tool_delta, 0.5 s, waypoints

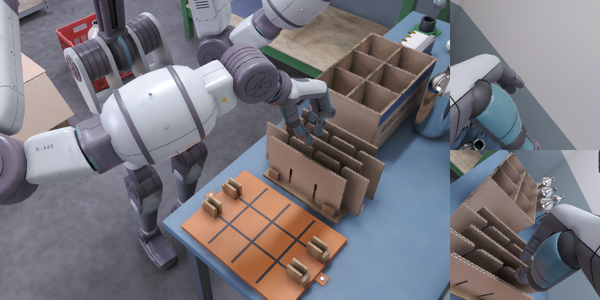R 158 664 652, 29 94 -18, 75 -10 65, 2, tips 21 42 153, 24 75 155, 8 55 93. L 464 443 826, 44 40 -80, -89 9 -45, 119, tips 21 13 152, 30 -130 154, 6 -130 154. Camera 1603, -3 74 68, 100 5 0

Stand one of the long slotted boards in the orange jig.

R516506545500500501501t500501500i500500500m500500500 L500500500t500500500
